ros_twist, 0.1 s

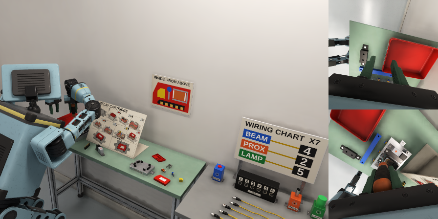R 477 67 185, 0 0 -100, 77 -64 0, 29. L 461 260 133, 0 0 -100, 100 1 0, 40. Base. Camera -689 -1332 979, 80 44 -40, 51 -86 6

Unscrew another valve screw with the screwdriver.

right_twist: {linear: {x: 0.002, y: -0.002, z: 0.045}, angular: {x: 0.00, y: 0.04, z: -0.19}}
right_gripper: {position: 0.000}
left_twist: {linear: {x: 0.000, y: 0.000, z: 0.000}, angular: {x: 0.00, y: 0.00, z: 0.00}}
left_gripper: {position: 0.040}
cmd_vel: {linear: {x: 0.000, y: 0.000}, angular: {z: 0.00}}
